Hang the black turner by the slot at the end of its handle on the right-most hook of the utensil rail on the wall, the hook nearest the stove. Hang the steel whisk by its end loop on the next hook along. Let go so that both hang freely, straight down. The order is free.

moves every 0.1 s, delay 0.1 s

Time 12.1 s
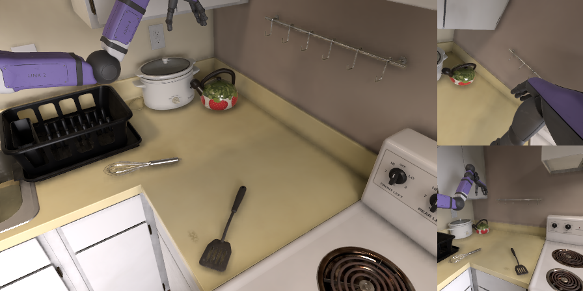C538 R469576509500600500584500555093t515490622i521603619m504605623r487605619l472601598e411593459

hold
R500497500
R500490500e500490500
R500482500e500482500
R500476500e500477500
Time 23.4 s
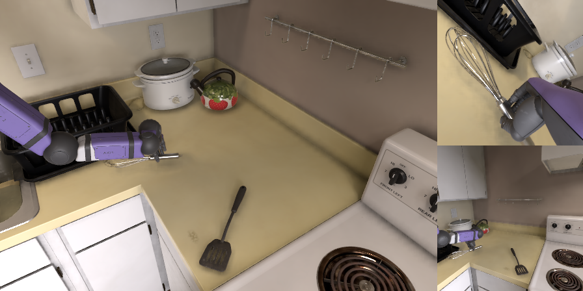C538 R431700488517598504461503592016t516531621i520564623m503560623r488557620l472559608e381638419

R525457492494499479500
R528455488494498475500
R530454485494498474500
R531453481494497474500
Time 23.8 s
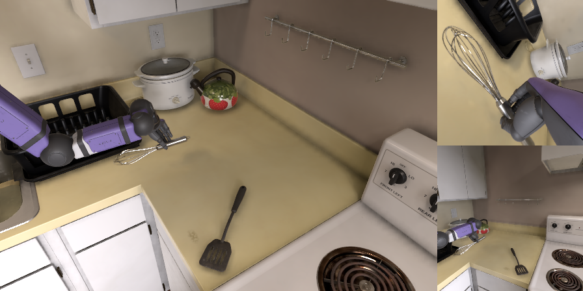C538 R443681483547588498463522590016t515530621i521563622m503560623r487556620l472559608e378639419

R530453480495495474500i500489497r500499499
R529454476494494474500
R529456473493493475500
R530458470492491475500t499524490r501496499
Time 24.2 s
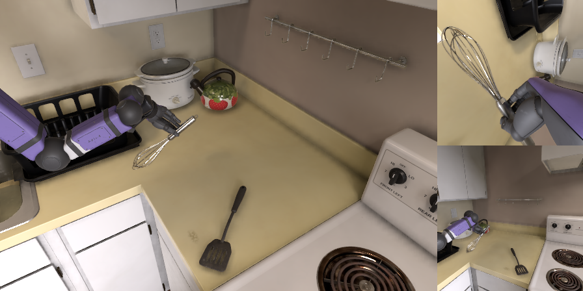C538 R457661474576564496469542585016t515530621i521563622m503560623r487557619l472559608e376641416

R531461467491489475500
R531465464489489476500
R532467463489489476500r500498499
R529473465489490478500
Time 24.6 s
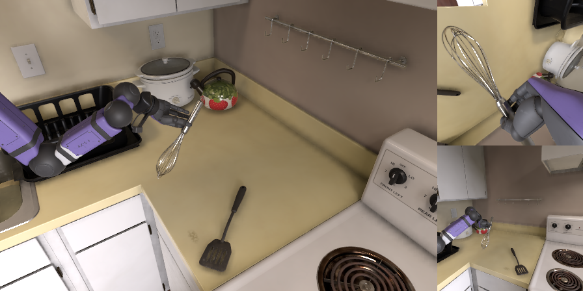C538 R471644460594534503475563574016t515530621i521563622m503560623r488556620l472559608e374642411

R525479469489492482500
R518485478492494487500
R512490486495496491500
R505496493
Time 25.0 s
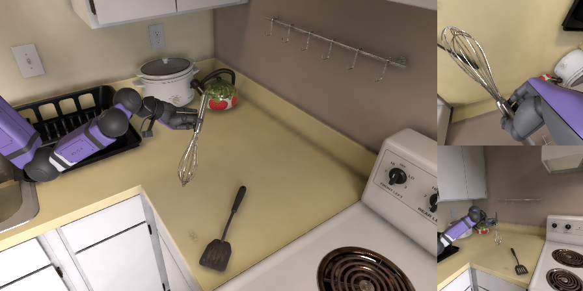C538 R481635449599512511484576563016t515530621i521563622m503560623r487557619l472559608e373642407

hold
R500500500499500500500
hold
hold
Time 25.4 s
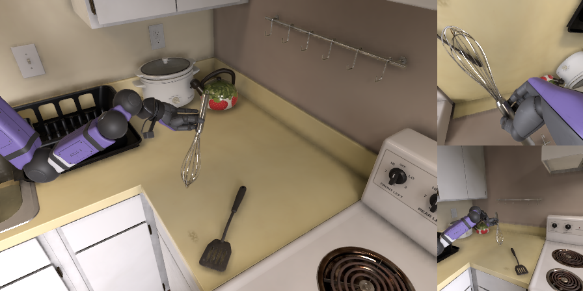C538 R481635448599510512485578561016t515530621i521563622m503560623r487557619l472559608e373643406

Rt498523491m502486494r501497499
B505500498
B513500494
R501499501 B523500490
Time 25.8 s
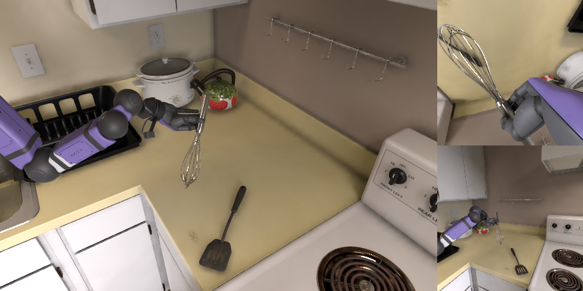C538 R482635448599510511485578561017t515530621i521563622m505560624r488557620l472559608e373642407

B532500486
B541500482
B548500479
B555501476
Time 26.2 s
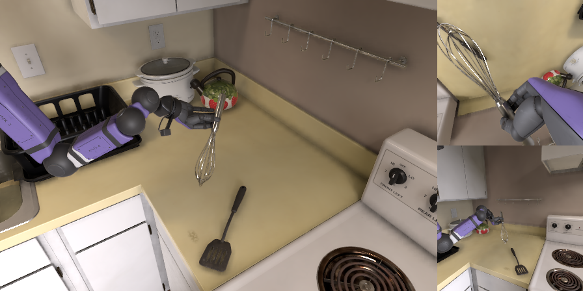C538 R496635450599510507488578562017t515529621i521562622m506560624r488557620l472559608e384642412

B561503473
B566504471
B569505469
B571507469
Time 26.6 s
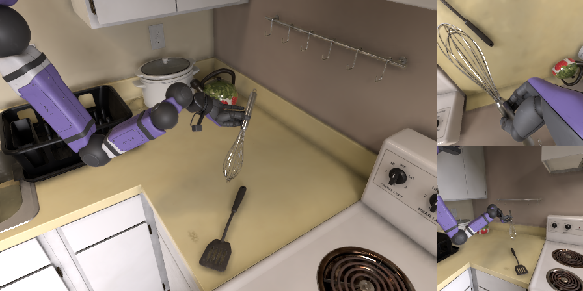C538 R521635452599510499493578563017t515529621i521562622m506560624r488557620l472559608e405642423

B571510468
B570511469
B568511470
B565513471
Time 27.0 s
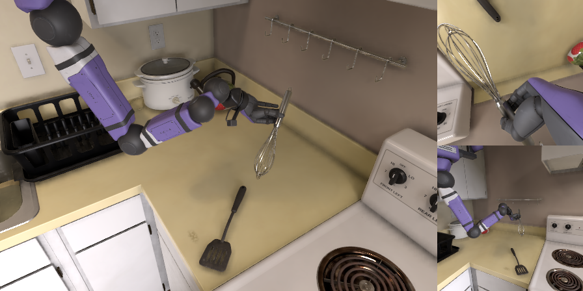C538 R548635454599510490499578563017t515529621i521562622m506560624r488557620l472559608e430642436

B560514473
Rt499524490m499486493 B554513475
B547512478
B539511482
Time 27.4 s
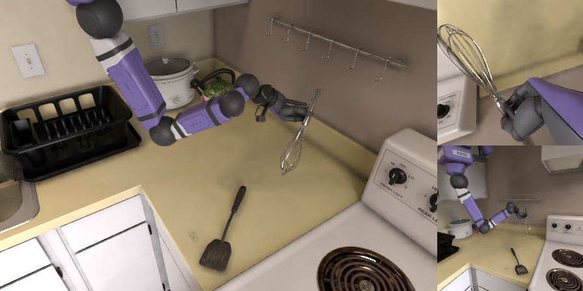C538 R570635456598510482504578563017t515529621i521562622m504560623r488557619l472559608e452642447

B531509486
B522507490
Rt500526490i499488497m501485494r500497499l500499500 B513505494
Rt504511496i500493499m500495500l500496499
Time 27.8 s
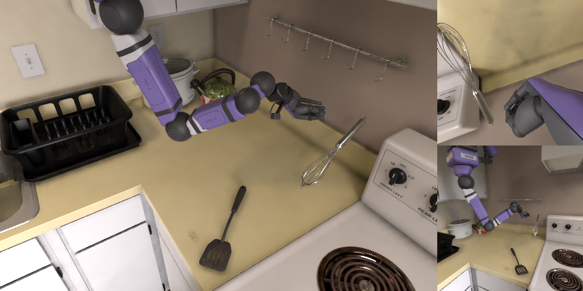C538 R581635458597510478506578563000t514545616i521554620m504551619r488554619l472559608e464642453

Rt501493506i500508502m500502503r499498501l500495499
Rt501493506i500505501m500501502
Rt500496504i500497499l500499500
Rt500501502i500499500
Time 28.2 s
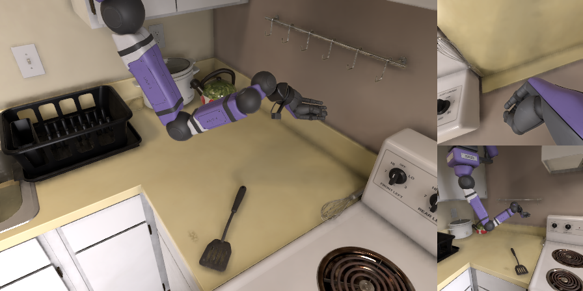C538 R581635458597510478506578563000t515541621i521559622m504552622r487552619l472554607e465642454

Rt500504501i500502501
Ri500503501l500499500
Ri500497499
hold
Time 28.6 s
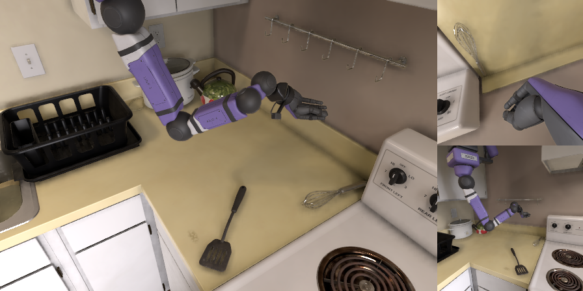C538 R581635458597510478506578563000t515543622i521559622m503552623r487552619l472554607e465642454

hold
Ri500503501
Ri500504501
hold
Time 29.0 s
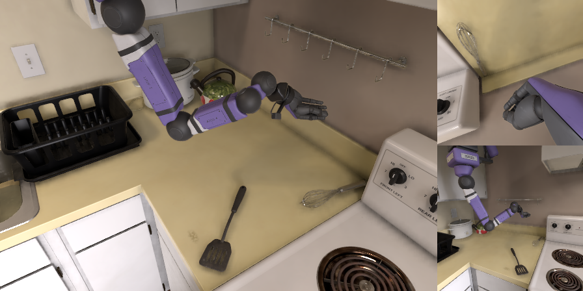C538 R581635458597510478506578563000t515544623i521558622m503552623r487552619l472553607e465642454

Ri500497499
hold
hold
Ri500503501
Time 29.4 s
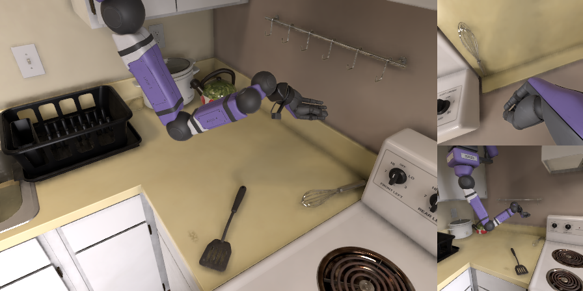C538 R581635458597510478506578563000t515544623i521556621m503552623r487552619l472553607e465642454

hold
Rt500496499i500499500m500503500r500503500l500503500
R501500501502501500500t500487499i500506501m500510500r501512500l500511501
R501499503505502499500t500479500i500515501m501519501r500521500l500519501
R502498507510504499500t500478500i500515501m501521500r501518500l500518500
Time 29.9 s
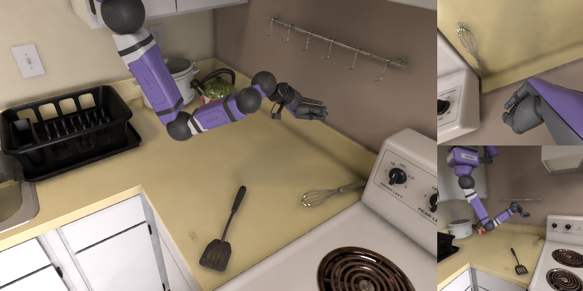C538 R581635458597510477507577564009t515536622i521561623m503558623r487560620l472561608e465642454

R503497511515507498500i500513500m500516500r500509500l500513499
R506495513520510498500r500507500l501509499
R506495515524511498500m500503500r500505500
R507494514526512497500
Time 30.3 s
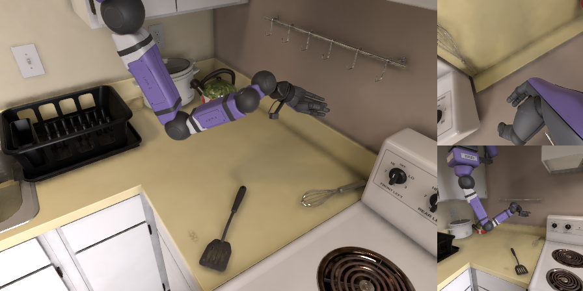C538 R583633462594515470516559579044t515518622i521577623m504578623r488575620l472578607e463643456

R506496514526512497500
R506496511526512497500
R506496508526513497500
R506497506525513498500
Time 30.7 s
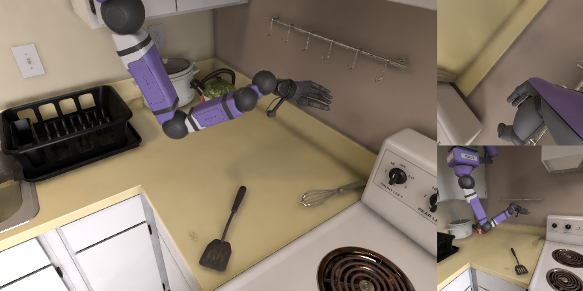C538 R586632467588525461533525591045t515517622i521578623m504578623r488578620l473580607e460644459

R506499504525513498500
R506500502525513498500
R505501500525514498500
R506502498525514498500
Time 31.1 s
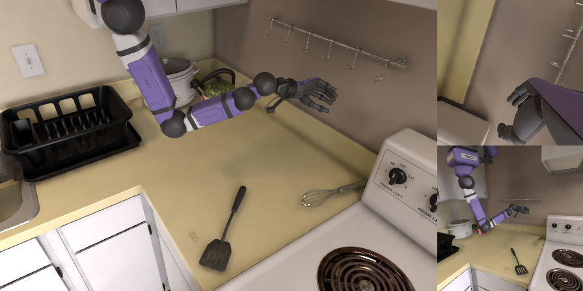C538 R588632468581539456551491586045t515517622i521578623m504578623r488578620l473580607e458645462

R506504497525515498500
R506505495524515498500
R506507494524515498500
R506509492524516498500
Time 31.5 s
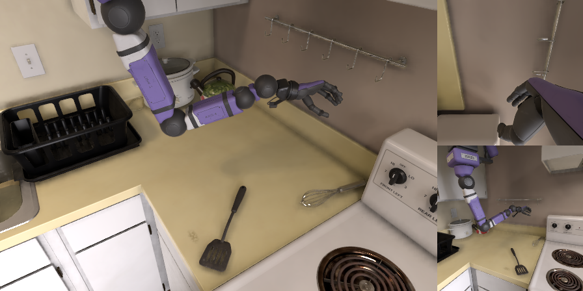C538 R590634467572553456567462564045t515517622i521578623m504578623r488578620l473580607e457645464

R506509492523517498500
R506511491523517498500
R506512489523517498500
R506514488522518499500
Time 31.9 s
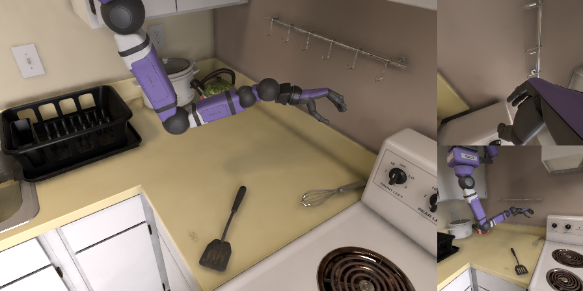C538 R592639463564566461577443529045t515517622i521578623m504578623r488578620l473580607e459645466

R507514489522518499500
R507515489521519498500
R508516489521520498500
R509515490520520499500
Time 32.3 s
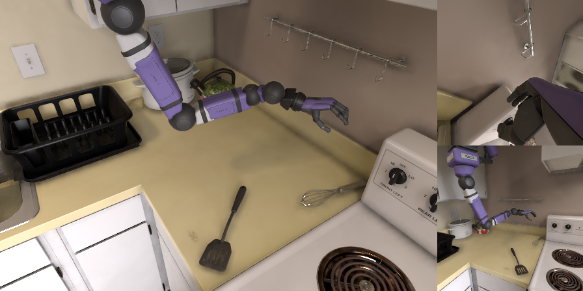C538 R595646458556576468578438489045t515517622i521578623m504578623r488578620l473580607e464643469

R511514489520521499500
R512512490519521499500
R515509491519522499500
R517505491519522500500
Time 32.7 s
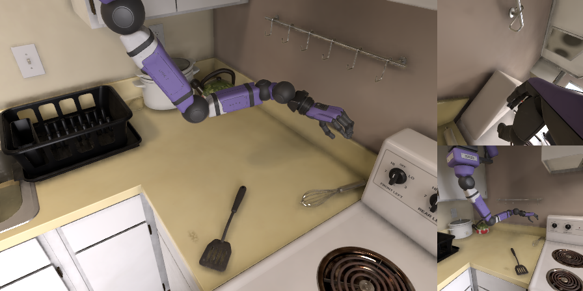C538 R599652454549584476568446450045t515517622i521578623m504578623r488578620l473580607e475638474

R520500491519522501500
R520497492517520501500
R519493493515517501500
R514493494511513502500
